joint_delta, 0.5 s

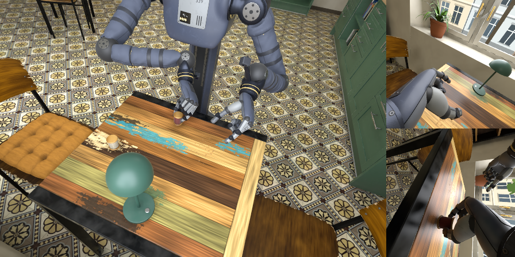R joints 58 9 -98 115 3 -86 27, 418 94 799, 62 -26 -74, 39 92 0, 16, tips 15 24 124, 15 65 126, 6 45 63, -11 42 56, -22 42 51. L joints -4 35 4 133 20 -63 89, 518 276 914, 60 -57 -57, -69 -72 0, 48, tips 15 -4 124, 16 -90 126, 6 -44 74, -10 -40 66, -21 -39 60. Torso joints 629. Camera 959 320 1374, -65 -20 -74, -38 92 9

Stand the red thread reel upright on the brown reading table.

R496501496495494506502486t500501500i500499500m500500500r500500500l501499500 L500500500500500500500501t500500500i500500500m500500499r500500500l500500500
